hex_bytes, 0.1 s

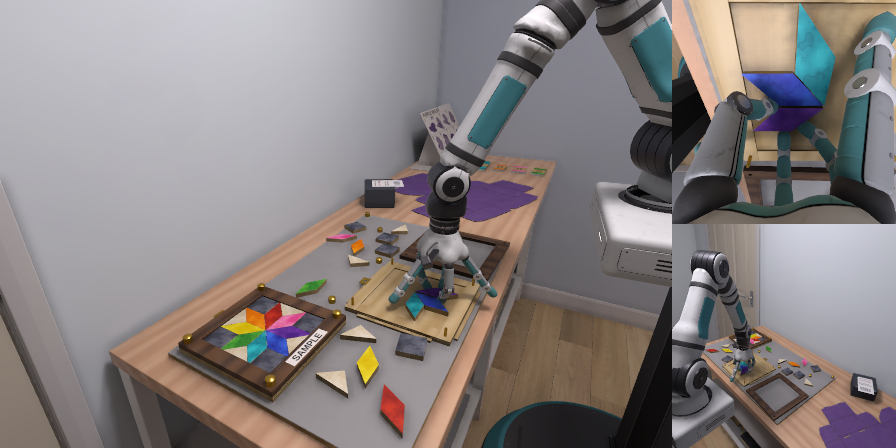R 211 485 730, 0 100 0, -7 0 100, 35, tips 0 -25 147, 108 -35 134, 15 22 147, -15 20 146, -106 -34 135. Base. Camera 520, -1 40 92, 100 3 0

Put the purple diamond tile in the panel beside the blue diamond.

7FE7FE80E800800800C8C80080080080080080D80080D80080080080080D80D80D800800800
